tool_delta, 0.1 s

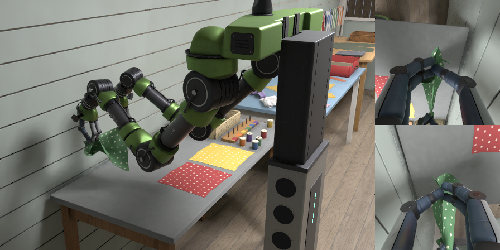R -301 637 1731, -5 100 3, 85 6 -52, 0, tips 0 3 142, 12 15 145, -12 15 145. L -398 638 1571, -5 100 4, -85 -6 52, 0, tips 0 -2 140, 12 -13 144, -12 -12 144. Base. Camera 897, 0 35 94, 100 1 0

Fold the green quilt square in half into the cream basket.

R501487466502500500500t500509495i500491497m500492497 L502513465499500500500t500478483i500520491m500520490 B500500500
